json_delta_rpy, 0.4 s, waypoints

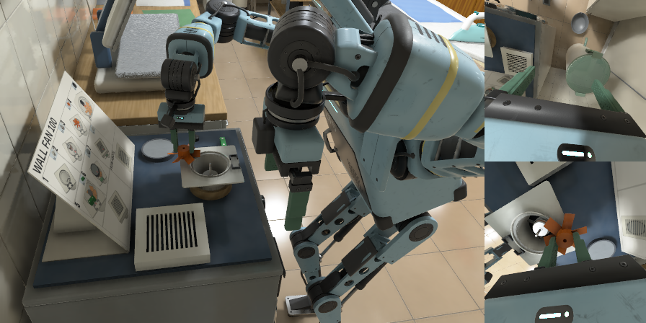R 511 -40 989, 0 0 -100, 98 -19 0, 30. L 391 425 1250, 0 0 -100, 0 100 0, 110. Base. Camera 532 822 1630, -16 -76 -62, -98 17 4

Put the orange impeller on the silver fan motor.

{"right": {"position": {"x": -64.8, "y": 14.7, "z": -0.5}, "rotation": {"roll": 0.0, "pitch": 0.6, "yaw": 10.8}, "grip": 0.00}, "left": {"position": {"x": 0.3, "y": 0.1, "z": 0.0}}, "base": {"forward": 0.1, "left": -0.1, "turn_left": 0.0}}
